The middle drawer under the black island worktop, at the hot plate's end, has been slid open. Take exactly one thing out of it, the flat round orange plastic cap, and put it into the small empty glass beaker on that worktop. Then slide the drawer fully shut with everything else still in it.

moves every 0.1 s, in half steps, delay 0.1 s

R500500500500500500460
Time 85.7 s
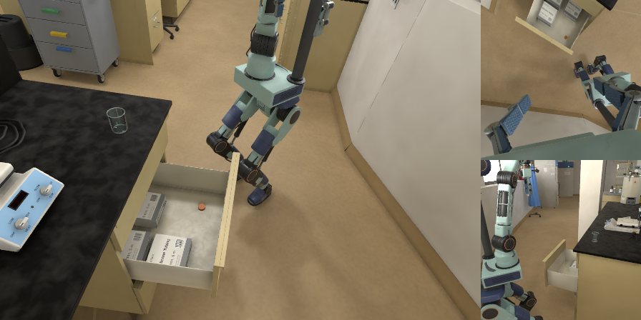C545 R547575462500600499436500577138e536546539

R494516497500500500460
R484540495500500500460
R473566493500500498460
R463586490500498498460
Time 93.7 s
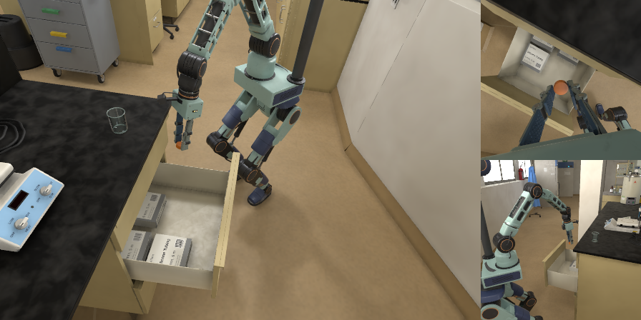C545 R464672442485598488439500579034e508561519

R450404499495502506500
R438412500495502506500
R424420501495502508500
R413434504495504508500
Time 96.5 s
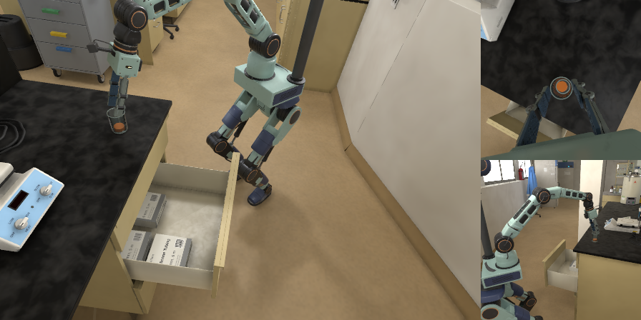C545 R414643444472594481444500583056e493568522

hold
R516500502500502502500
R538498504500504502500
R564502500498508504500
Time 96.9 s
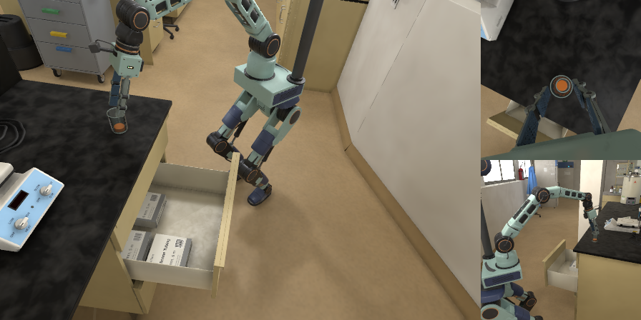C545 R416643445471594481445500584056e494567523

R585510496495512506500
R597518491497514508500
R604524488497514508500
R606530482497514508500
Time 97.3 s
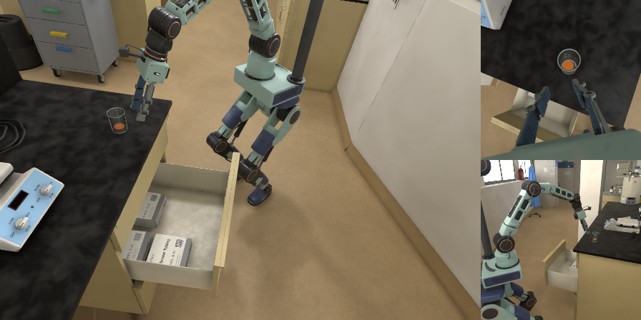C545 R435646444465592481453500588056e507558525

R606532480497514508500
R605536478497514508500
R601540477497514508500
R599542477497514508500
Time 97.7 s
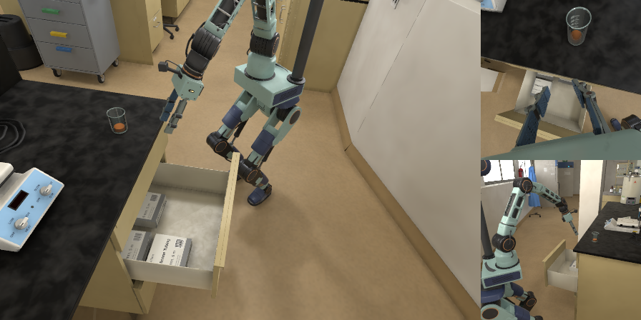C545 R458653440457589483462500593056e521554524

R601544475497516506500
R599546475497516508500e544516464
R593550477499514508500e544522460
R595554471497514508500
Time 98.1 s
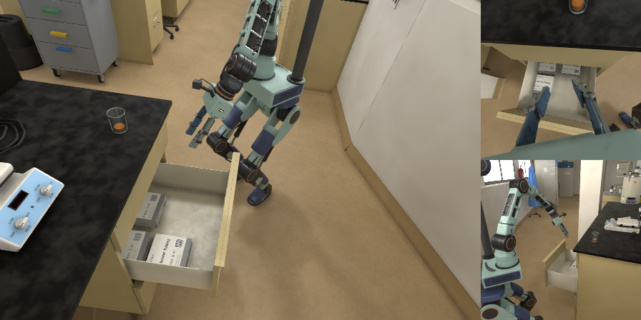C545 R479663435450586486473500596056e532556517

R593554471497514508500
R589558472499512508500
R589562472499512508500
R585566468499514508500
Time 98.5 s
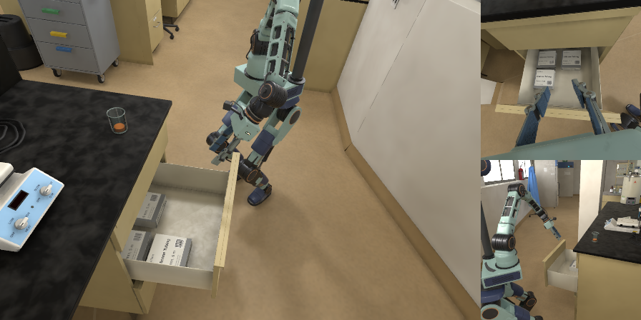C545 R499676428444582491483500599056e544564506

R579568469497514508500
R577576469497512506500
R571580469499512508500
R561586468499512508500
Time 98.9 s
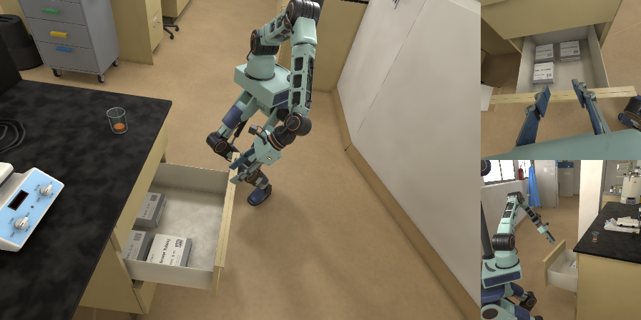C545 R517691422438579496494500600056e556579494

R551592467499510506500
R535598467499510506500
R521602468499512508500
R498592474497510508500
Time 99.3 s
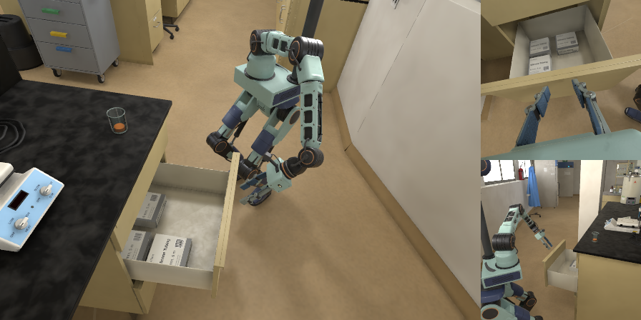C545 R527712415434575503503499600056e564603483

R480580480498508504500
R471560487500506504500
R471538491
R462516498498500500500
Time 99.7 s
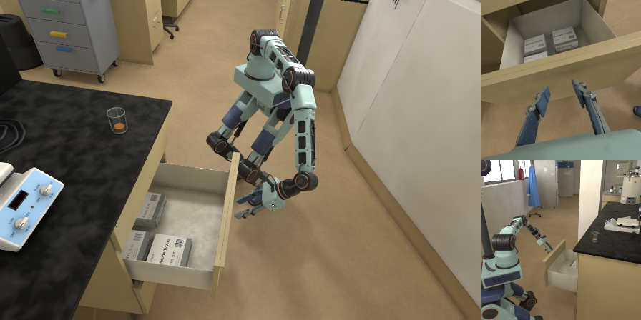C545 R523728411431572508510499600056e563627478

R447506503498500500500
R431500506
R411500510
R390500512e446476493
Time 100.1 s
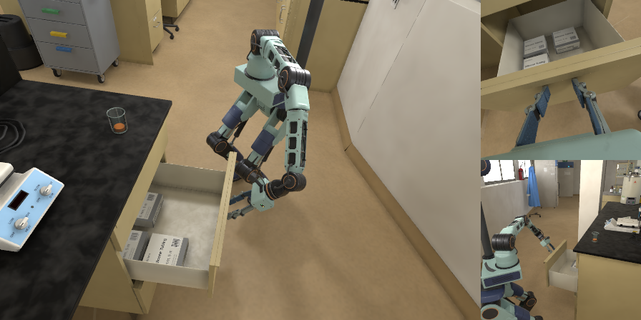C545 R512729411431572507510500600056e559626477

R388500512
R386498511
R386498513
R386498513
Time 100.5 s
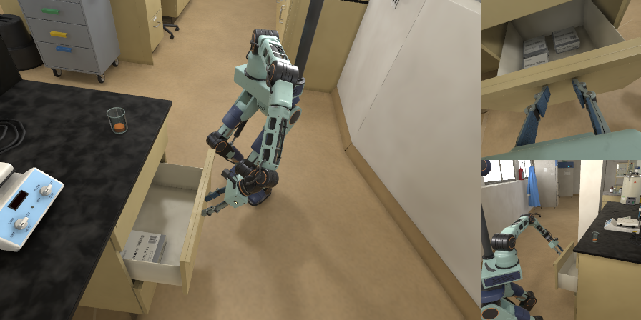C545 R488729414431572507510500600056e547622475

R384498513
R384498513
R390500514
R400500513
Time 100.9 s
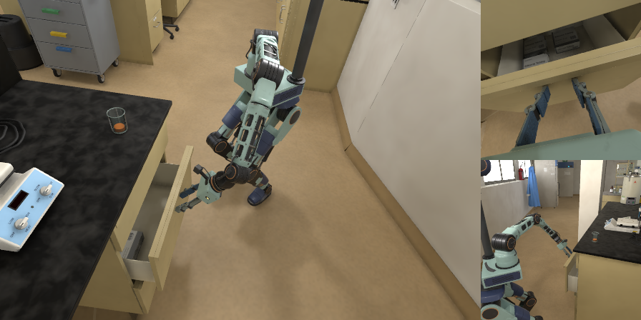C545 R464729416431572507510500600056e535622475

R411500510
R429500509
R443500507
R461500504
